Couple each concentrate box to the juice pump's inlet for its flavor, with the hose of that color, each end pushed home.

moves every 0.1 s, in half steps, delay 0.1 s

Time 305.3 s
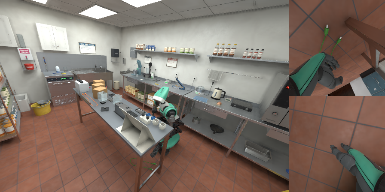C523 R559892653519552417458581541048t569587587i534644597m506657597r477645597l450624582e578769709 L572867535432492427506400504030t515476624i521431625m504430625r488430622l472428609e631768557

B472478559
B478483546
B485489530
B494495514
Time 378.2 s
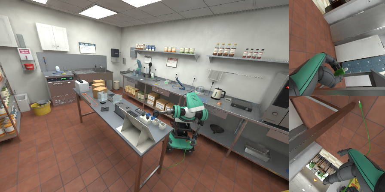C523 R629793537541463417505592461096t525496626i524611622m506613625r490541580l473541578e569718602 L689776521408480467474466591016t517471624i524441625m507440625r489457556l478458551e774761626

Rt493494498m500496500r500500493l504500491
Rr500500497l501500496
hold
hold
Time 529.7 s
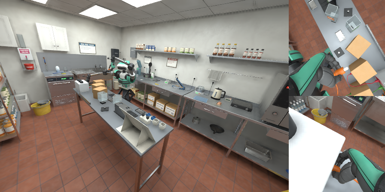C523 R211691788506592462431531566016t514530624i523560625m506561625r490543556l478541551e296625837 L359583718437570535446429546016t515469624i523439625m507438625r490457556l478458551e453563707

Rt505527490
Lt503473489i498512495m499514493
R499498494t507540480i497478490m499481490
R497498494t507544477i496476489m499479489
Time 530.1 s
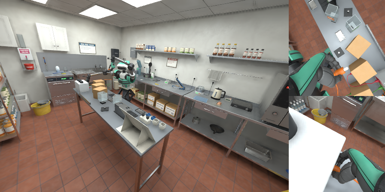C523 R211691787506592462431531566016t515530624i524560625m506560625r490543556l478541551e296625837 L359583718437570535446429546016t515469624i523439625m507438625r490457556l478458551e453563707

R495498491t507545475i494475488m497478488
R493496487t507546475i490477489l500501500
R493498487t509546475m499477488
R492500485
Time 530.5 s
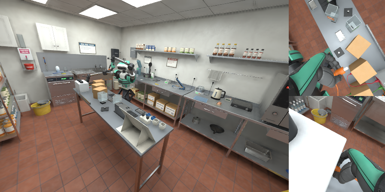C523 R210691787505593462431531566015t512530624i524559625m508560625r490543556l478542551e296625836 L359583718437570535446429546016t515469624i523439625m507438625r490457556l478458551e453563707

R490500483
R490500481t512546475
R490498481
Rt511546475i495479490
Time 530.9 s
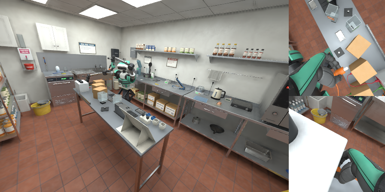C523 R209691787506593463432531566014t511530624i524558625m506560625r490543556l478542551e295626834 L360583718437570535447429546016t515469624i523439625m507438625r490457556l478458551e453563707

hold
hold
Ri491482491
R492498481
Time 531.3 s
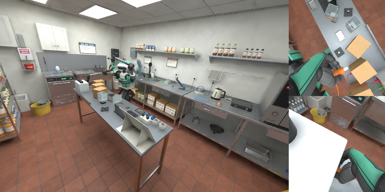C523 R209691787506593463432531567014t510529624i529556624m506560625r490543556l478542551e295626834 L360583719437570535446429546016t515469624i523439625m507438625r490457556l478458551e453563707

R497498486t511544478i494482492m499479489
R505502494t510531488i502484494m500485493
Rt504509498i502494498m499495498
R503500492t500499500i499500500m498500500
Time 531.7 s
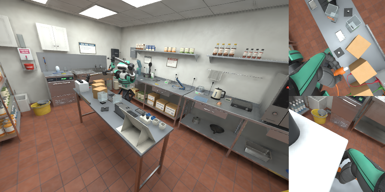C523 R209691787505592462431531566015t508530624i524559625m507561626r490543556l478542551e295625835 L359583718437570535446429546016t515469624i523439625m507438625r490457556l478458551e453563707

Rt500499500i499501500m499501500
Rt500499500i499501500m499501500
Rt500498499i499501499m499502499
Rt502495500i500504500m500504499r500499502l500499501
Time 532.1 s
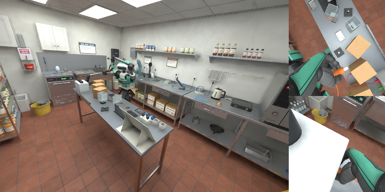C523 R209691786505592462431531565020t507527624i522562625m505563626r490543556l478542551e295625835 L359583718437570535446429546016t515469624i523439625m507438625r490457556l478458551e453563707

Rt505498500i501505500m501505499r500498503l501498503
Rt506500501i502506500m501502500r500497504l501498506
Rt505502501i502502500r500499506l500499504
R504500504500502498500i501499500r500499505
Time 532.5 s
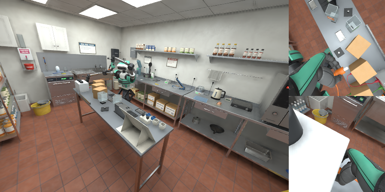C523 R209691785505592462431531565027t513525624i523568625m506567625r490541560l479540556e295625835 L359583718437570535446429546016t515469624i523439625m507438625r490457556l478458551e453563707

R513500513503506494500t502502500r500500504l500500502
R520500520507510491500t501503500m500498500r500500503l501499503 Lt504473490i499512497
R526502523509514487500t501505499m500498499
R526506521510516485500t502517495i499493498m500492497r500500499l501500500
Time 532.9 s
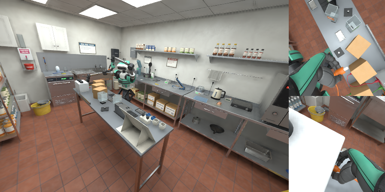C523 R212691789508593464436532570023t515528624i524566625m506566625r490540565l479539559e296625836 L359583718437570535446429546016t516469624i524439625m507438625r490457556l478458551e453563707

R522506516507514487500t500503499i500499500m500499500r499500500l500500501
R515506512507510491500t501512496i499495498m500495498r500500498l500500499
R507504507t501510497i500495499m500495499r500500497l500500497
Rt501511497m500494498l501500497
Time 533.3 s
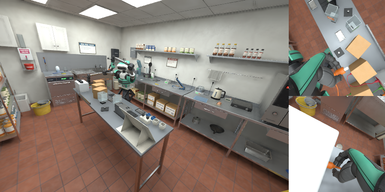C523 R216693792512594469445533577008t516538622i523562624m506561623r490540565l479539559e295625836 L359583718437570535446429546016t516470624i525439626m507438625r490457556l478458551e453563707

Rt499489503i501506502m500504502r500500502l500500502
Rt499489503m500499502
R502500502
Rm500496501
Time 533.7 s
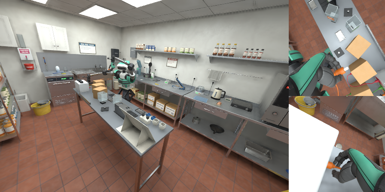C523 R216693792512594469445533577017t515531624i524565625m506560625r490540565l478539559e295625835 L359583718437570535446429546016t516470624i525439626m507438625r490457556l478458551e453563707

Rm500495500
Rm500495500
Rm500494499
Rm500494500
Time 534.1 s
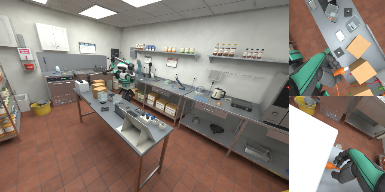C523 R216693792512594469445533577017t514529624i524566625m506555626r490540566l478539560e295625836 L359583718437570535446429546016t516470624i525439626m507438625r490457556l478458551e453563707

Rm500494500
Rm500494500
Rt501510498i499495499m499496497l501500499
Rt503525492i498488497m499490493r500500497l501500497
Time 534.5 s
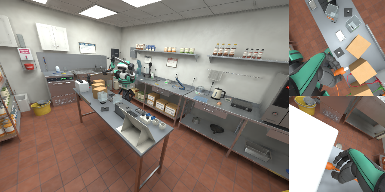C523 R216693792512594469445533577013t515529624i524566625m507549626r490540566l478539560e295625836 L359583718437570535446429546016t516470624i525439626m507438625r490457556l478458551e453563707

Rt500504500i500496500m500498499r500500501l501500500
R500498500t500496501i501499501m499501501r500500501l500500501
Ri501499501
Ri500497500
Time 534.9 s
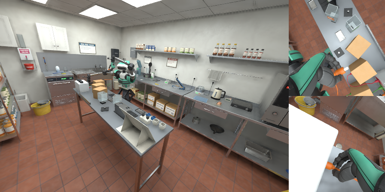C523 R217693792512594469445533577006t515534624i524560625m506548625r490540566l479539559e295625836 L359583718437570535446429546016t516470624i525439626m507438625r490457556l478458551e453563707

Ri500496500
Ri500496500
Ri500496500
Ri500496500
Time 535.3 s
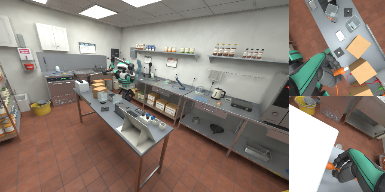C523 R216693792512594469445533577005t515532624i524556625m506549625r490540566l479539560e295625836 L359583718437570535446429546016t516470624i525439626m507438625r490457556l478458551e453563707

Ri500496500
Ri500495500
Ri500495499
Ri500496499
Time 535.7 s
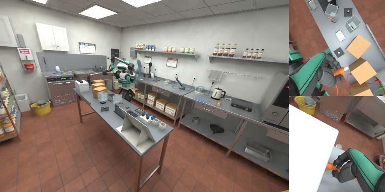C523 R216693792512594469445533577003t515532624i524551626m506549625r490540566l479539560e295625836 L359583718437570535446429546016t516470624i525439626m507438625r490457556l478458551e453563707

Rt501515496i498493497m500494497r500500499l500500499
R500498498t503529488i496488494m499487492r500500497l500500497
R498496496t505537482i494483491m498483489l501500497
R497496494t504530486i494485493m498487492r500500497
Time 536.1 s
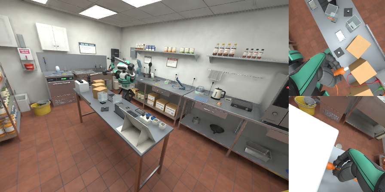C523 R216693792512594469445533577000t515538623i525549625m506545623r490540564l479539558e295625836 L359583718437570535446429546016t516470624i525439626m507438625r490457556l478458551e453563707

R495494491t504523490i495487494m499491495r500500497l501501498e493492487
R491496489t504527487i494484493m499489494l501500498
R490496485t505531484i492483492m498487492r500500497l500500498
R488496481t505532483i491482492m498486491r500500497l500500498
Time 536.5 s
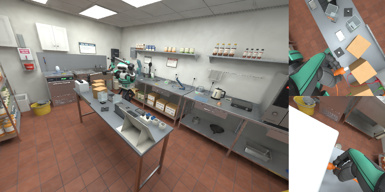C523 R216692792512594469446532577000t515539622i526549625m506544623r490540561l479540555e295625834 L359583718437570535446429546016t516470624i525439626m507438625r490457556l478458551e453563707

R488496479i492481491m498486491l500500498
R486496478t506533483r500501497l500501498
R484498476i493479490
R483498474l500501499
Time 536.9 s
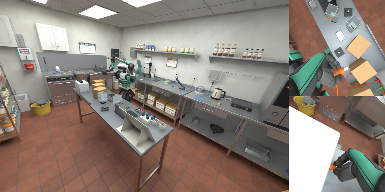C523 R215692792513594470445532577000t513539623i524550626m506543623r491541558l479540552e294625832 L360582719437570535447429546016t516470624i525439626m507438625r490457556l478458551e453563707

R481498472r499501499l500501499
Lt503473489i497512495m498514493
hold
Rr500502499
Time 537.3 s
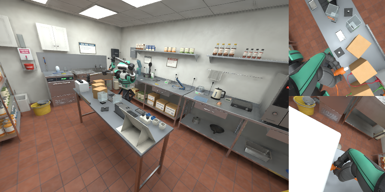C523 R215692792513595470446532578000t513539623i524550626m506543623r490542556l478541551e294625831 L360582719437570535447429546016t516470624i524439626m507438625r490457556l478458551e453563707

hold
hold
R494492481
R503490490
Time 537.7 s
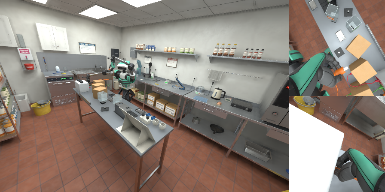C523 R214693791513595470445532577000t513539623i524550626m506543623r490543556l478541551e294625830 L360583718437570535446429546016t516469624i524439625m506438625r490457556l478458551e453563707

R508490497t505524489i496488495m499494495r500499502l500500501
R510490501498500500500t502505498i500503500m500509500r500499503l500499503
R510490501t501491502i500508499m500518502r500498508l500499505
R506490503t501488502i500513500m500519502r500499505l500499504
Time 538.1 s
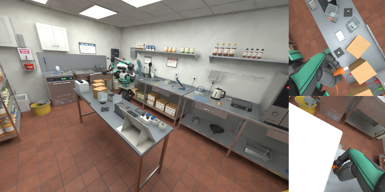C523 R216693791513594469445533577000t515541622i524554627m506549623r490542558l478541553e295625834 L359583717437570535446429546016t516469624i524439625m506438625r490457556l478458551e453563707

Rt500486502i500513499m500516501
R499498506t500494501i499509499m500506500r500500502l500500502
R499502506t500499500i499501499m500501500
R500504504i500498500m500498500r500500502
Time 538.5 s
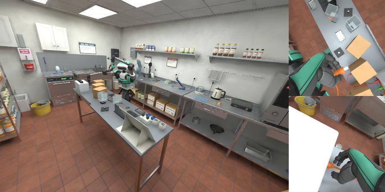C523 R216692792512594469445533577024t515528624i524567625m506566625r490541563l478540557e295624835 L359583718437570535446429546016t516469624i524439625m506438625r490457556l478458551e453563707

Ri500497500r500500502l501500501
hold
Rt500502500i500498500m500498500r500499501l501499502
Rt500504500i500496500m500496500 Lt502473490m499513494
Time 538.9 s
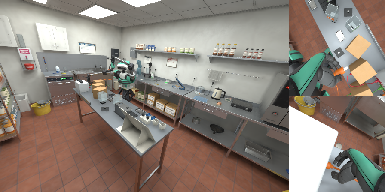C523 R216692792512594469445533577021t515529624i524564625m506565625r490541566l479540558e295624835 L359583718437570535446429546016t516469624i524439625m506438625r490457556l478458551e453563707

Rm500496500
Rt500504500i500496500m500495500
Rt500503500i500496500m500495500
Rt500503500i500496500m500495500
